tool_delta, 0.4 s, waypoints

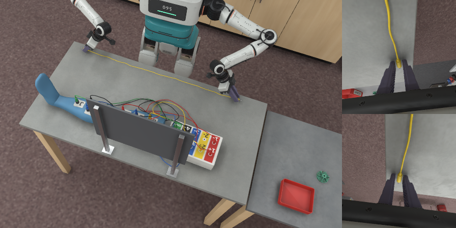R -389 1432 1214, -52 84 18, -33 0 -94, 20. L 483 1432 914, 59 79 -20, 32 0 95, 19. Base. Camera 1449, 7 87 48, 100 -8 0

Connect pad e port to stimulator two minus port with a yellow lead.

R501500501500501500480 L501500502501500501481
